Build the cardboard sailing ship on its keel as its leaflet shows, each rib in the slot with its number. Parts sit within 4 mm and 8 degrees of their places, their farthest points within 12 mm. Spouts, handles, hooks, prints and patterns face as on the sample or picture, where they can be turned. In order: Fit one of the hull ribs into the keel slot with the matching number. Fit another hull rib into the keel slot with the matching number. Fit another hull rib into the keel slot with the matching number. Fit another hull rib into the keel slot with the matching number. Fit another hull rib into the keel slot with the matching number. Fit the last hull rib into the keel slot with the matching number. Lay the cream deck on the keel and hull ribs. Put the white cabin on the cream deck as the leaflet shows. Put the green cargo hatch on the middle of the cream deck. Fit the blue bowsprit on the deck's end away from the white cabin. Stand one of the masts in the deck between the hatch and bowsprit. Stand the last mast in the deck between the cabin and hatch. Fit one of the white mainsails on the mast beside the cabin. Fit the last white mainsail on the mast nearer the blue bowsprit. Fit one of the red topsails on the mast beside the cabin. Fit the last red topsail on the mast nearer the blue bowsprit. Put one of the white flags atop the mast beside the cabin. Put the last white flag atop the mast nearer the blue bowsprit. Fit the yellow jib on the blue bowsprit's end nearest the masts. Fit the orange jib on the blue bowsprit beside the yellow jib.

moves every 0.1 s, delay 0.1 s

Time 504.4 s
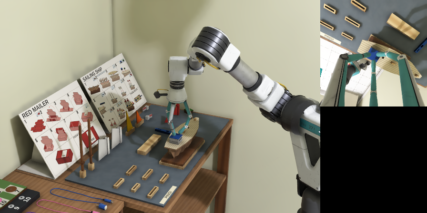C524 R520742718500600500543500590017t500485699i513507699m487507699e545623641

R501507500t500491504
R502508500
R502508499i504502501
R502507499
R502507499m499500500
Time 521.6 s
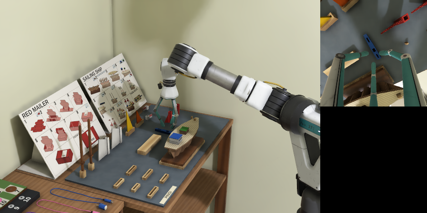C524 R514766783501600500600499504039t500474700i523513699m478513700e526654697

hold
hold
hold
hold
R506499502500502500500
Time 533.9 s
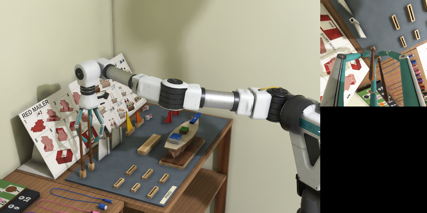C524 R433743701501600501510501401032t500478699i519511700m481511700e516674658

hold
hold
hold
R502503500
R502508500
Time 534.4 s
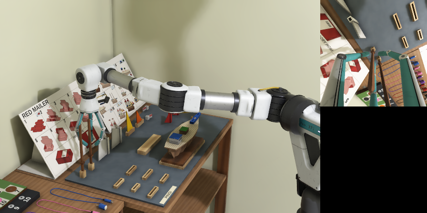C524 R433746701500600501510501401032t500478699i519511700m481511700e516676656

R502512500499500500500
R502513500t500502500i498498500m502499500
R502511500t500503499i496497499m505498499
R503508500t500507498i490494497m510495497
Rt500501500i498499500m502499500
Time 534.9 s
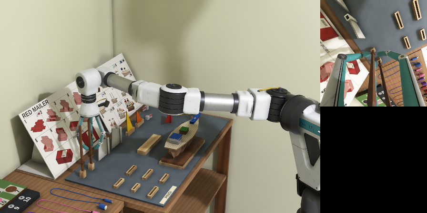C524 R433751701500600500510500401025t500481699i516509699m484509699e516678657

Rt500504500i495497499m505497499
Rt500497502i504503502m495502502
Rt500500501i500500501m500500501
Rt500503500i498499501m502499501
Rt500505500
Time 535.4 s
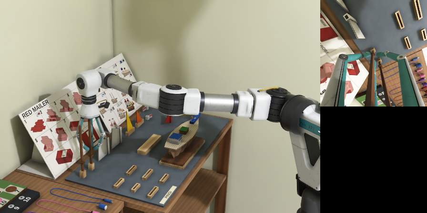C524 R433752701500600500510500401020t500482700i514508699m486508699e516679657

Rt500505500i496498500m504498500
Rt500504500i496498500m504498500
Rt500501500i499499500m501499500
Rt500505498i494496497m507496497
Rt500510496i489493495m512492495
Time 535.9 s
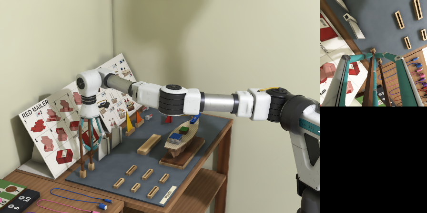C524 R433752701500600500510500401008t500488699i508505699m491506700e516679657

Rt500512495i486492494m514491493
Rt500511496i490495496m513490494
Rt500506498i496498498m508492496
Ri496498499
Rm507492497
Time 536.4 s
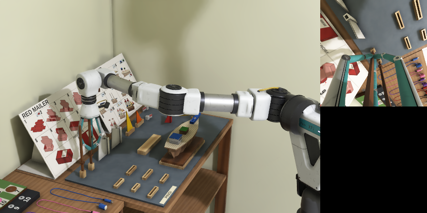C524 R433752701500600500510500401002t500490698i503502697m494505698e516679657

R502495499
R502491499
R502483499
R503477500
R503471500m507491496
R503469500
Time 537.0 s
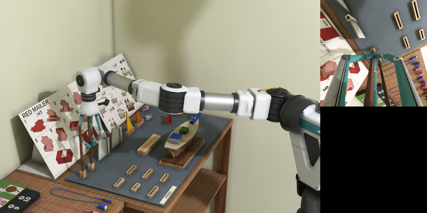C524 R433748701500600500510500401002t500490698i503502697m493505699e516677657

R503471499
R503476500
R503484499
hold
hold
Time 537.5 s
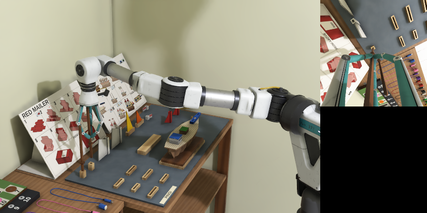C524 R433738701500600500510500401002t500490698i503502697m493505699e517672658

R502498500
hold
Ri496498498m507490496
hold
hold
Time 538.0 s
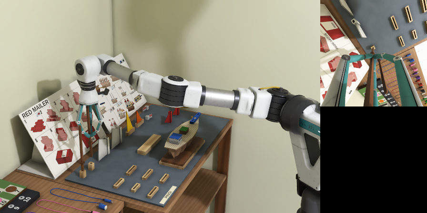C524 R433738701500600500510500401002t500490698i503502697m493505699e517671659

hold
R503498499
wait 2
R503498499
hold
R503499499
hold
R507493501
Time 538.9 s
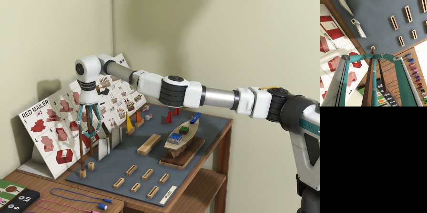C524 R433737701500600500510500401002t500490698i503501697m492504699e517671658

R514484505
R524471510
R534459514
R544455519
R553458523501500501500i498498499
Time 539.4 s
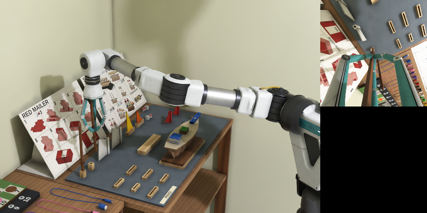C524 R439731704500600500510500401002t500490698i503501697m492504699e518667654

R559469527
R563481529t499509498i496498498m509489495
R566491530t499510497i494497497m511488494
R567496531t499511496i492496496m512487493
R567498531500500500500t499509497i496497498m510489495
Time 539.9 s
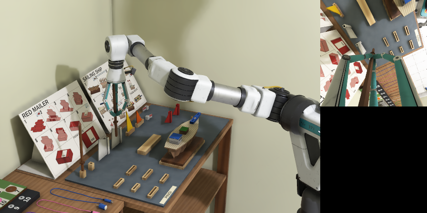C524 R461719714498600500510500401002t500490699i503501697m492504699e523658643

R567499531t499510497i494497498m512488494
R567499531t499507498i499499500m508490496
R567499531501501500500t499508497i498499499m509490495
R567498531t499510497i496498498m510489495
R567499531t499508498i498499499m508490496
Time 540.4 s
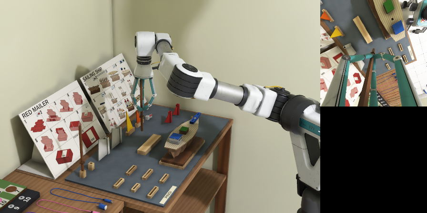C524 R488719727497600500510500401002t500490699i503501697m493504699e525654641

R567498531e501485519
R567499531500500500500t499508497e501484522
R567498531t499508497
R568499531500500501500
R563499529
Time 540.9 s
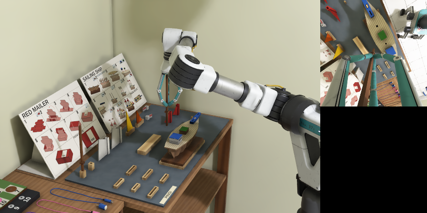C524 R515719740496600500509501400002t500490699i503501697m492504699e526647647

R557499526
R544500520
R528502512
R515507506
R507513502501501499500
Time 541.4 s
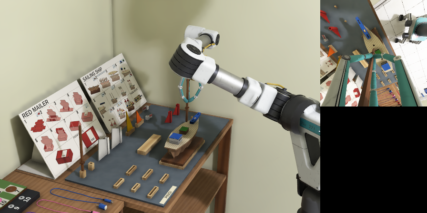C524 R535719749495600500509501400002t500490699i503501697m492504699e527642657

R504514501
R502510500
hold
hold
hold
